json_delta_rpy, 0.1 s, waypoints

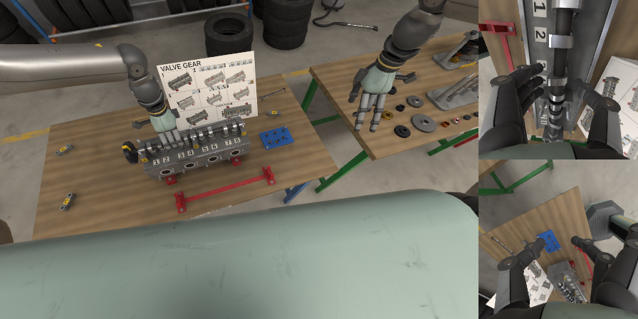R 492 -443 314, -1 0 -100, -99 17 1, 42, tips 0 -31 145, 23 103 129, 0 29 147, -23 102 129. L 534 186 183, -6 -3 -100, 98 18 -7, 48, tips 0 33 145, 23 -32 146, 0 -32 147, -23 -32 147. Base. Camera 118 -10 781, 44 -6 -90, -13 -99 0

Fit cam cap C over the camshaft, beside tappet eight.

{"right": {"position": {"x": 0.1, "y": 0.2, "z": 0.5}, "rotation": {"roll": 0.1, "pitch": 0.0, "yaw": 0.3}, "grip": 0.34, "thumb": {"thumb_x": 0.0, "thumb_y": -0.8, "thumb_z": -0.1}, "index": {"index_x": 0.0, "index_y": -0.2, "index_z": 0.0}, "middle": {"middle_x": 0.0, "middle_y": 0.3, "middle_z": -0.1}, "ring": {"ring_x": 0.0, "ring_y": -0.2, "ring_z": 0.0}}, "left": {"position": {"x": 0.0, "y": 0.0, "z": 30.0}, "rotation": {"roll": 0.2, "pitch": -0.1, "yaw": -0.4}, "grip": 0.39, "thumb": {"thumb_x": 0.0, "thumb_y": 0.1, "thumb_z": 0.1}, "index": {"index_x": 0.0, "index_y": -0.1, "index_z": -0.1}, "middle": {"middle_x": 0.0, "middle_y": -0.1, "middle_z": -0.1}, "ring": {"ring_x": 0.0, "ring_y": -0.4, "ring_z": 0.1}}, "base": {"forward": 0.1, "left": 0.2, "turn_left": 0.0}}
